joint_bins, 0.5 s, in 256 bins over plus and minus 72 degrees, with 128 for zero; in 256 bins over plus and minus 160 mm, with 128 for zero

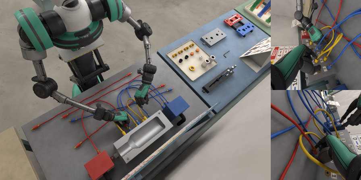R joints 29 21 -41 80 56 -43 -72, 544 -30 18, 51 3 -86, 8 99 8, 14, tips 15 27 124, 15 68 126, 7 44 74, -10 41 65, -22 39 59. L joints 29 41 -37 104 61 -47 -72, 539 114 140, 67 0 -75, 0 100 0, 15, tips 15 -26 124, 15 -67 126, 7 -44 74, -10 -40 66, -22 -39 59. Torso joints 335. Base. Camera 752 -238 1068, -31 35 -89, 60 79 10

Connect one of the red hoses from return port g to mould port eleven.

128 128 128 128 128 128 128 43 128 128 128 128 127 127 128 128 128 128 128 128 128 128 128 128 128 128 128 128 128 128 39 128 128 128 128 128 128 128 128 128 128 128 128 128 128 128 128 128 128 128
